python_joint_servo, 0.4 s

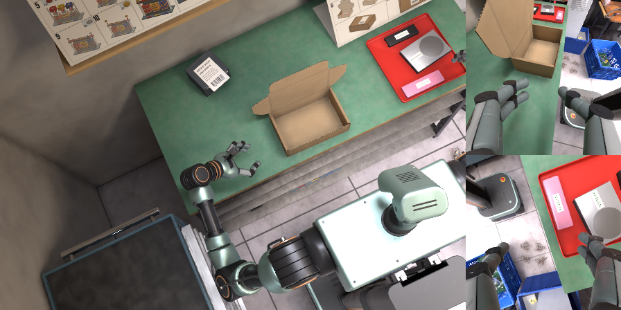R joints -7 68 82 87 -80 5, 403 -534 940, 5 29 -95, 96 -26 -3, 110, tips 0 -64 146, 12 63 147, -12 63 147. L joints 3 31 102 79 -87 21, 460 205 977, 13 -75 -64, -98 -17 0, 46, tips 0 32 145, 12 -30 147, -12 -31 147. Torso joints 801. Base. Camera -18 260 2571, 30 0 -95, -41 -90 -13
right.servo_j([-0.120, 1.189, 1.437, 1.514, -1.392, 0.091])
right.gripper.move(0.110)
right.move_thumb(0.000, -0.064, 0.146)
right.move_index(0.012, 0.063, 0.147)
right.move_middle(-0.012, 0.063, 0.147)
left.servo_j([0.058, 0.537, 1.786, 1.381, -1.516, 0.371])
left.gripper.move(0.046)
left.move_thumb(0.000, 0.032, 0.145)
left.move_index(0.012, -0.030, 0.147)
left.move_middle(-0.012, -0.031, 0.147)
torso.move(0.801)
base.move(0.000, 0.000, 0.000)

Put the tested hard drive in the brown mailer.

right.servo_j([-0.120, 1.204, 1.272, 1.471, -1.352, -0.026])
left.servo_j([0.058, 0.537, 1.785, 1.381, -1.516, 0.370])
left.move_index(0.012, -0.031, 0.147)
